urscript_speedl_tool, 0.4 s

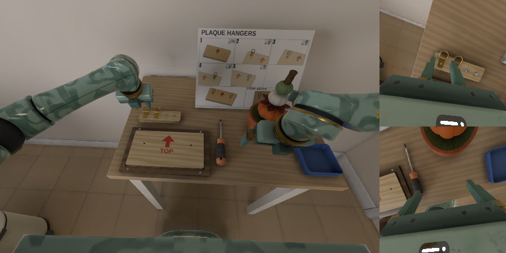R 216 397 229, 4 96 29, 99 0 -12, 110. L -183 445 429, -3 94 34, 100 1 7, 36. Base. Head 1 54. Camera 515, 0 80 59, 100 0 0

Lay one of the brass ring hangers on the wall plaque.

speedl(in_tool([0.000, 0.000, 0.000, 0.00, 0.00, 0.00]), a=5) # right
rq_move(0) # right
speedl(in_tool([0.004, -0.001, 0.003, 0.01, 0.01, -0.02]), a=5) # left
rq_move(172) # left
set_base([0.000, 0.000, 0.000])
set_head([0.00, 0.00])
